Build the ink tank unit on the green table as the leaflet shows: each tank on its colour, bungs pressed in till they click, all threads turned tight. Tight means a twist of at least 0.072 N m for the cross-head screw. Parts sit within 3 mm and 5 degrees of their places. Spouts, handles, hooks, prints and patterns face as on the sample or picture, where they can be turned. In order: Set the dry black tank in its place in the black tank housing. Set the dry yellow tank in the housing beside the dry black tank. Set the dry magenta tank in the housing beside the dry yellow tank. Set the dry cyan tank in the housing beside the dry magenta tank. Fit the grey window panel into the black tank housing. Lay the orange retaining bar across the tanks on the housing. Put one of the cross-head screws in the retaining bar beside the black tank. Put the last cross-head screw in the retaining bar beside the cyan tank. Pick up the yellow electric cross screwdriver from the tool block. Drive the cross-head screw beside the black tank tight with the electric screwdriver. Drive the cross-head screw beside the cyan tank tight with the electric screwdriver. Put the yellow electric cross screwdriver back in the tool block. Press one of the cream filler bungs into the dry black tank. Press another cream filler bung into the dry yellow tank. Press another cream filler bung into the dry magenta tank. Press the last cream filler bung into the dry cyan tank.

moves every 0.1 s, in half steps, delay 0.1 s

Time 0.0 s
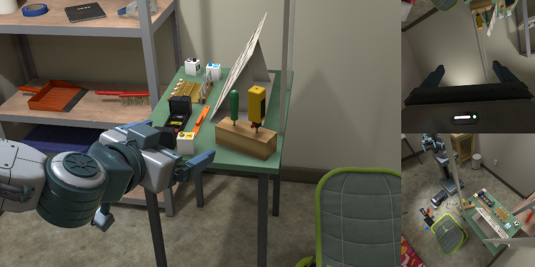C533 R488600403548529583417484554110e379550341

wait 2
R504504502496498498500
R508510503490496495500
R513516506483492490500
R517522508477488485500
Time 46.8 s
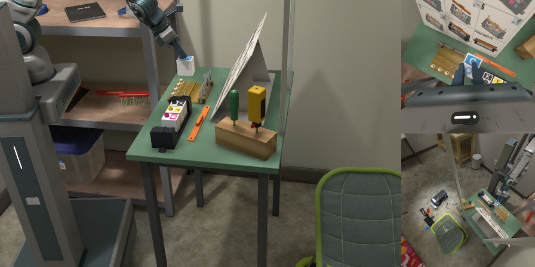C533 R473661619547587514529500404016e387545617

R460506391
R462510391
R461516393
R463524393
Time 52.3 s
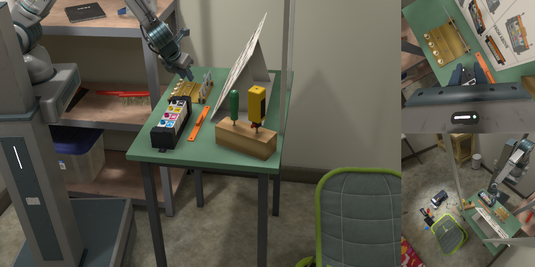C533 R480680625529585543583501444026e408561612

R543508601509462491500
R545514604507464491500
R543524601507466489500
R539532589507472489500
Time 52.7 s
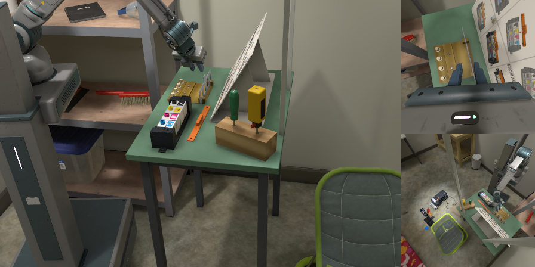C533 R490684649520581556595497470026e416570616

R526536559507480493500
R515532532505488494500
R505520511
hold
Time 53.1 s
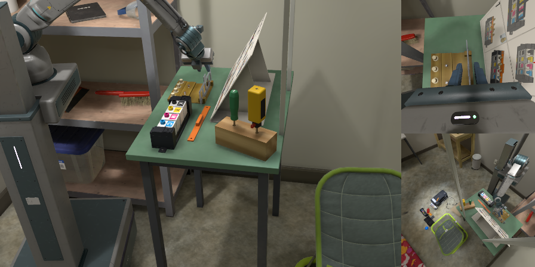C533 R493689655518578559597494477026e422578617

R500500500
hold
R500502500
R500514498
R498526498
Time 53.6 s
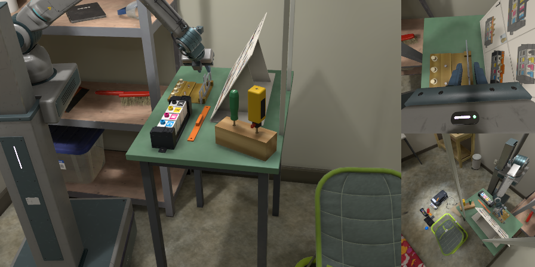C533 R492689655519578559597494477026e422579617

R500534498
R500532500
R500520500
hold
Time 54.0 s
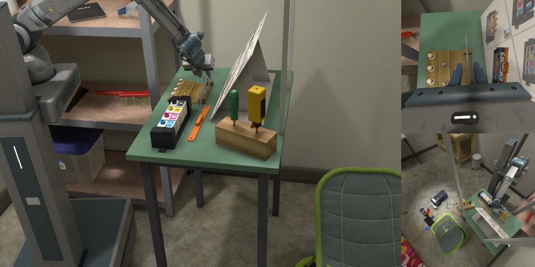C533 R492696655518578559597494477026e425583616

hold
R500500500500500500474
R500500500
hold
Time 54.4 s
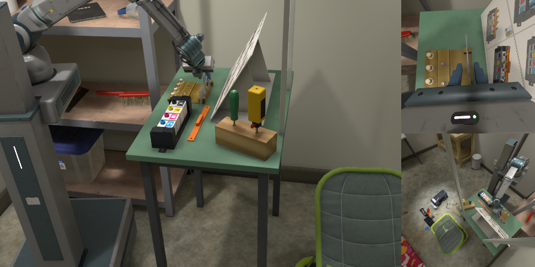C533 R493696655518578559597494477002e425583615

hold
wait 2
R498482500
R498464498
R497444488
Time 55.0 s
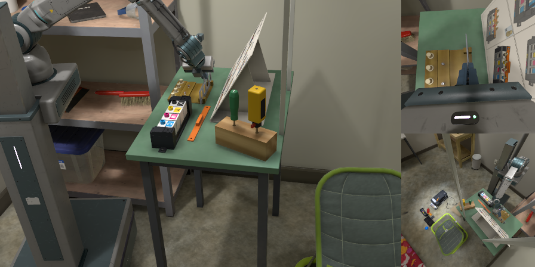C533 R492694655519578559597494477002e423580616

R495436473500500502500
R484430446
R468434424
R452444410500498502500
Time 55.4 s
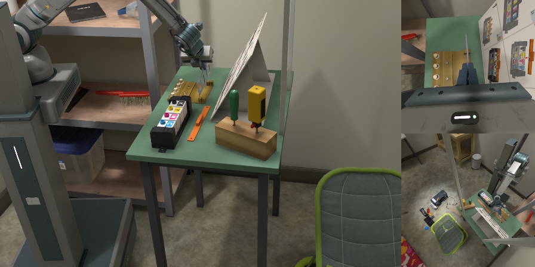C533 R489680645518579559597495477002e416571612

R446454406502498504500
R440464405e459462467
R438472403502500504500e461466468
R434478402
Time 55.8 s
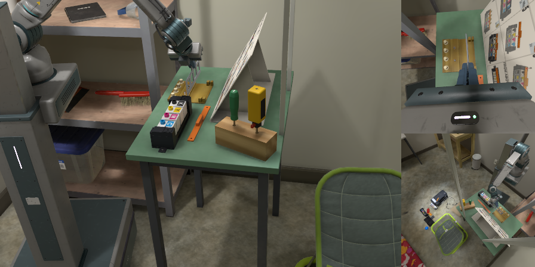C533 R478672625516579560597497477002e408562605

R434486402
R432494404500500502500
R432504406500500504500
R435520412
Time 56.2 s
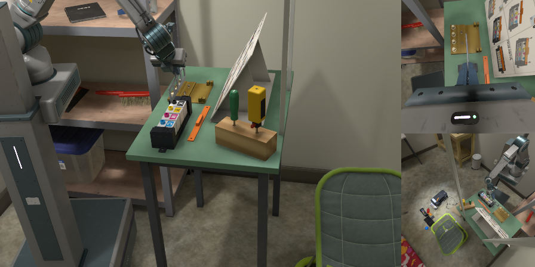C533 R466670608516579560597498477002e401558597

R442534425
R461540449502500502500
R481536474
R493524493
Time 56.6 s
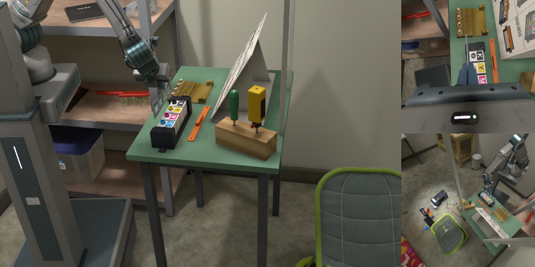C533 R455677594514578561597500477002e402562589

hold
R500500502498500500500
hold
hold
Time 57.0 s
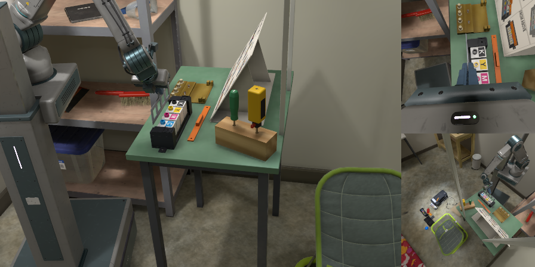C533 R455678594514579560597500477002e402562589

R498508500
R498514500
R500518500
R502516500
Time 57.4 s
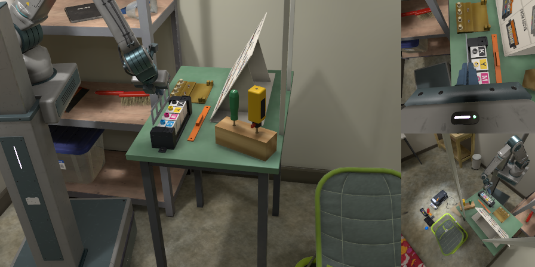C533 R455680594514579560597500477002e403563588

R502516500
R500516500
hold
hold
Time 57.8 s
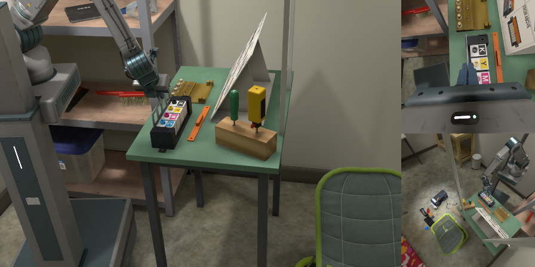C533 R455683594514579560597500477002e405565587

hold
R500516498
R500532498
R500548500
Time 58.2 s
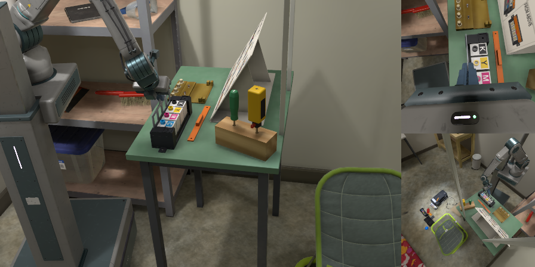C533 R455686594514579560597500477002e406567586

R500552500
R500544500
R500528500
R500514500
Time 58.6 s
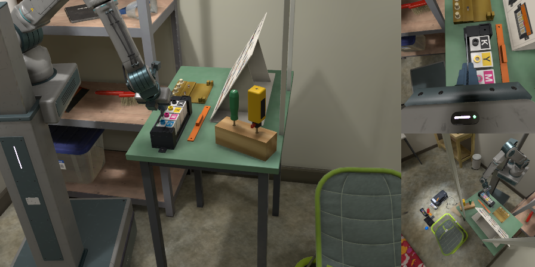C533 R455695594514579560597500477002e409573584

hold
hold
hold
R500500500500500500513
hold
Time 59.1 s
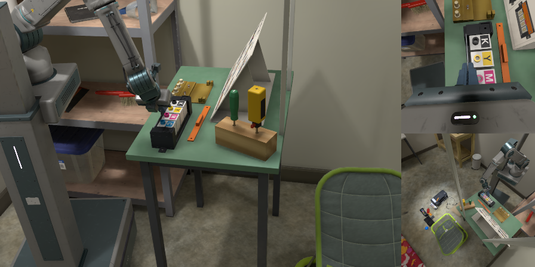C533 R455696594514578560597500477004e410573583

hold
hold
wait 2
R500484500
R500468500498502502500
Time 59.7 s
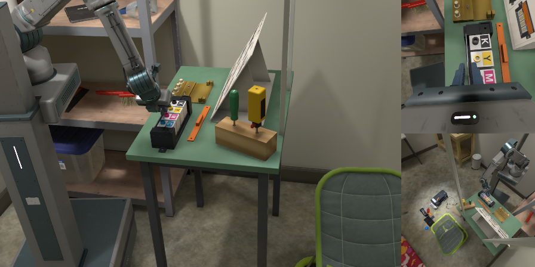C533 R455695594514578560597500477015e409573583

R506460499496508504500
R516464498495516508500
R531474495493526511500
R539482496489532513500
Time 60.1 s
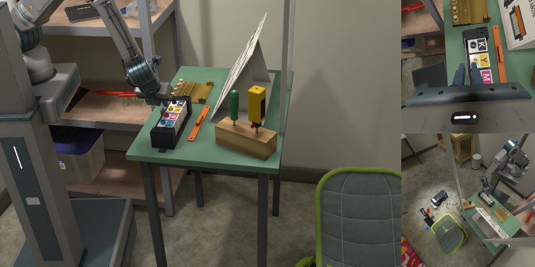C533 R458688593516581556594504467015e407567589

R542490501489534511500
R540496502489536511511
R538500502491538511500
R536502504491538509518
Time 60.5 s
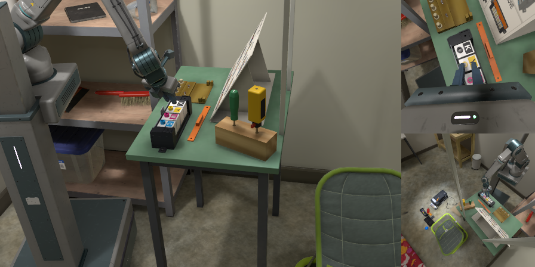C533 R467686593522587544582507444026e408565596

R534504506491538507500
R532506503491538507509
R532506503491538505500
R532508503492538503509
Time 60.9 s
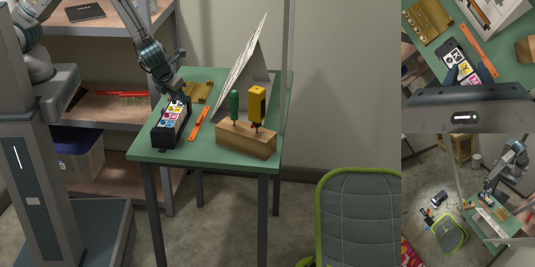C533 R473687594527590533567507426044e410565603

R530510505494538501500
R528512505494538501509
R528514505494540501500
R530514505494540499510
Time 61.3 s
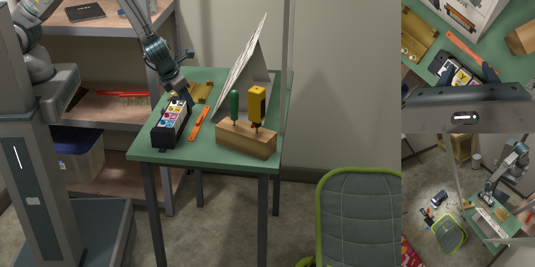C533 R479690595534592519541504409062e412566610

R528516505496540498500
R526520503496538496506
R524522505497538494500
R522524504497538494500e513516511
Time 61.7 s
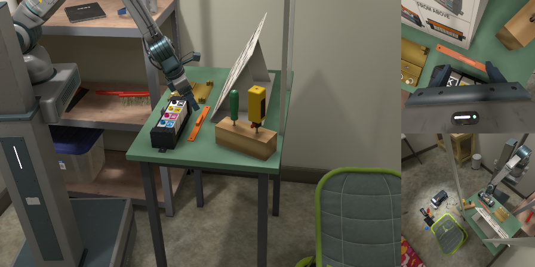C533 R485694596540591506514500401078e415568614

R518526504497536492500e512516501
R513528506499534492500e517520514
R508532505499532494500e524528555
R508534505499532492500e529542598
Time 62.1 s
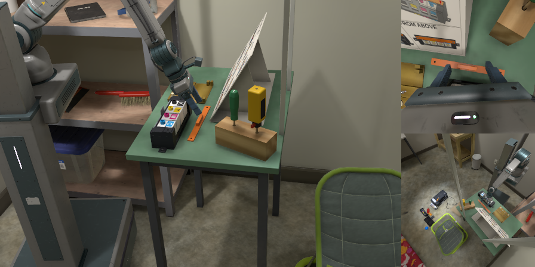C533 R487700597545589494490499401078e418572618

R508532505499528490500
R504522500499522492500
R502512498501512494500
hold
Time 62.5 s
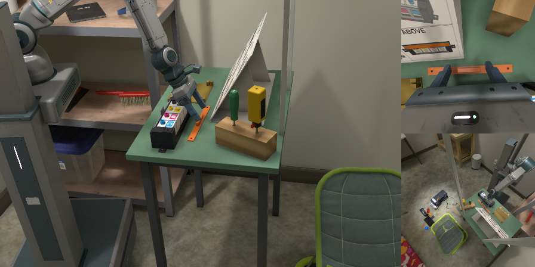C533 R488705598548587487475499403078e422580634

hold
hold
R498512498
R498524498
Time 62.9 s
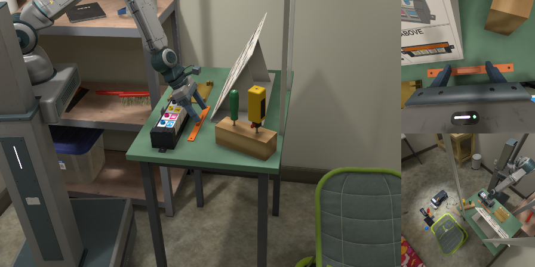C533 R489705597548587487474500403078e422581635

R498532500498502502500
R500528500
R500518502500500500500
hold
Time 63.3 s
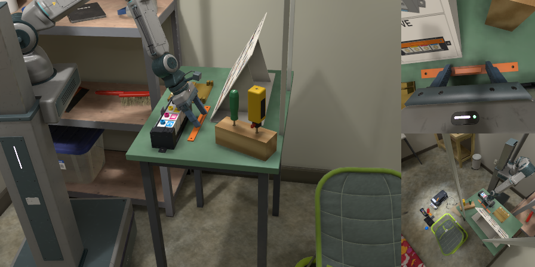C533 R489711597548587486474499403078e424586638

R498500498
R498500498500500500476
hold
R500500500
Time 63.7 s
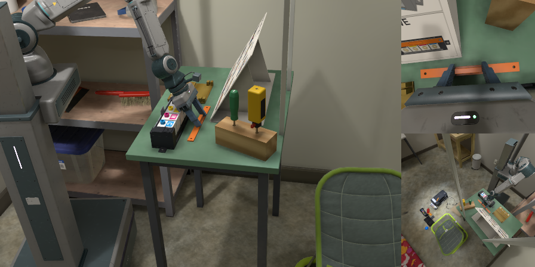C533 R488711597548587486474499403059e424586637

hold
R500500500500500500494
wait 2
R500484500
R500464500
R494438497e471440471
R487420494500498500500e458422457
